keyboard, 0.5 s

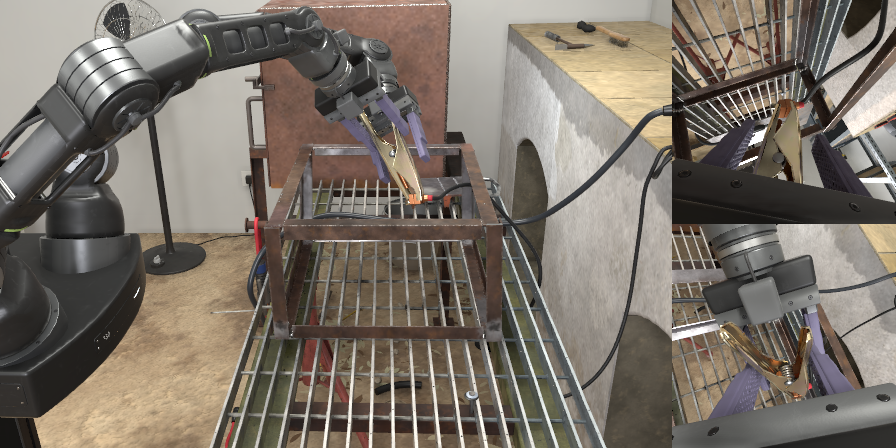R 80 349 1158, 55 75 37, 83 -49 -24, 56. L 109 400 1143, 17 57 -81, 83 -53 -20, 72. Camera 642, -1 41 91, 100 3 0

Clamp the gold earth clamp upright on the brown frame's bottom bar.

R> x10 L> a17 r55 w52 i7 q2 l1 z18
